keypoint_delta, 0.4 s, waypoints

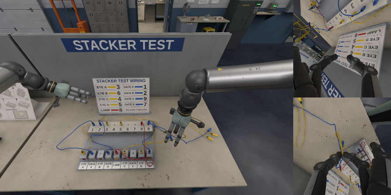R 159 537 301, -2 100 -1, -51 -2 -86, 0, tips 0 -8 146, 23 78 145, 0 9 147, -23 88 141. L -363 477 478, 72 65 22, -62 49 61, 23, tips 0 21 145, 23 -102 129, 0 -19 147, -23 -99 133. Base. Head 0 45. Camera 790, 0 71 70, 100 0 0

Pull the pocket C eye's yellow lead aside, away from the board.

R522506508506500495494500506t500524486i500500500m500466479r500500500 L500500500497502503503498497t500500500i500500500m500500500r500497497 B500500500
